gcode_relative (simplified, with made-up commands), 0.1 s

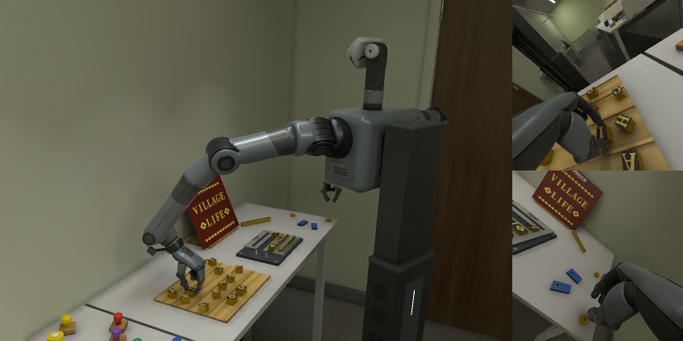R 458 -313 926, 2 0 -100, 92 40 2, 16, tips 17 31 124, 25 63 125, 6 63 125, -13 41 67. L 310 530 835, -4 -1 -100, 79 61 -4, 10, tips 16 -27 123, 25 -64 124, 6 -44 70, -13 -40 62. Base. Camera -853 1256 1613, 73 -62 -27, -64 -77 2

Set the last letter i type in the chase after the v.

T2 G91 G1 X0.0 Y0.0 Z0.0 A0.0 B0.0 C0.0 S0.0
T2 M100 (index) -0.1 0.9 0.5
T2 M100 (middle) 0.0 0.0 -1.1
T2 M100 (ring) 0.0 0.0 -1.7
